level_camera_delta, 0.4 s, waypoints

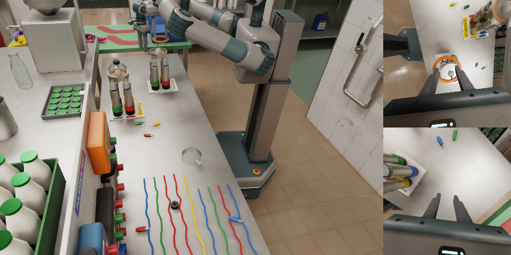R -302 711 1687, 0 100 0, -69 0 73, 41. L -154 532 1435, 1 100 -1, -97 1 -23, 50. Base. Camera 888, 2 64 77, 100 -4 0

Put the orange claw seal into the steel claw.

R500500500500500500500 L477543554501500501504 B500501500
